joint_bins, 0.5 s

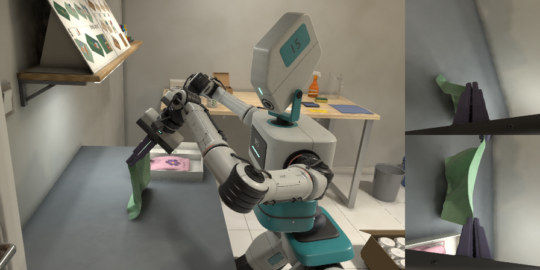R joints 116 43 -83 118 81 -83 -6, 505 -109 209, 66 17 -74, 75 -16 64, 2. L joints 106 40 -74 105 82 -83 138, 552 107 210, 59 -26 -77, 74 -23 64, 2. Torso joints 195. Base. Camera 451 1064 632, -10 -94 -33, -99 9 5

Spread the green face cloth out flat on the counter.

127 132 126 153 141 129 153 6 128 140 123 154 143 119 142 6 127 128 128 128
